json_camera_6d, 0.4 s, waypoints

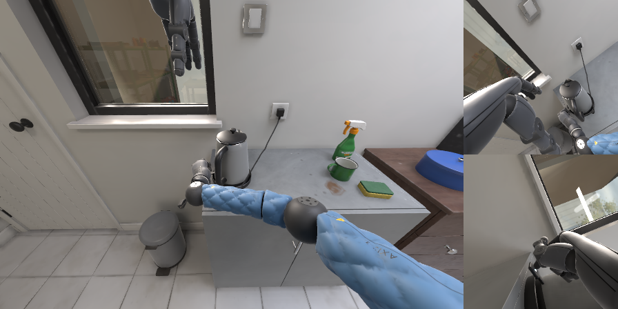R -109 81 687, 28 21 94, -44 -84 32, 0, tips 44 82 85, 24 51 122, 6 40 65, -13 37 59. L -89 -177 305, 0 83 56, 2 56 -83, 96, tips 17 13 122, 29 -106 123, 6 -107 125, -18 -107 121. Camera 497, 0 -83 -56
{"right": {"position": [-0.109, 0.081, 0.687], "rotation": [-0.851, 0.504, 0.147, -0.440, -0.838, 0.322], "gripper": 0.000, "thumb": [0.044, 0.082, 0.085], "index": [0.024, 0.051, 0.122], "middle": [0.006, 0.040, 0.065], "ring": [-0.013, 0.037, 0.059]}, "left": {"position": [-0.089, -0.177, 0.305], "rotation": [1.000, -0.008, 0.013, 0.015, 0.561, -0.828], "gripper": 0.096, "thumb": [0.017, 0.013, 0.122], "index": [0.029, -0.106, 0.123], "middle": [0.006, -0.107, 0.125], "ring": [-0.018, -0.107, 0.121]}}

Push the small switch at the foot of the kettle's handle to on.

{"right": {"position": [-0.119, 0.058, 0.661], "rotation": [-0.851, 0.505, 0.146, -0.441, -0.837, 0.325], "gripper": 0.000, "thumb": [0.065, 0.094, 0.081], "index": [0.027, 0.083, 0.101], "middle": [0.006, 0.081, 0.109], "ring": [-0.016, 0.078, 0.105]}, "left": {"position": [-0.089, -0.177, 0.306], "rotation": [1.000, -0.008, 0.013, 0.015, 0.561, -0.827], "gripper": 0.096, "thumb": [0.017, 0.013, 0.122], "index": [0.029, -0.106, 0.123], "middle": [0.006, -0.107, 0.125], "ring": [-0.018, -0.107, 0.121]}}
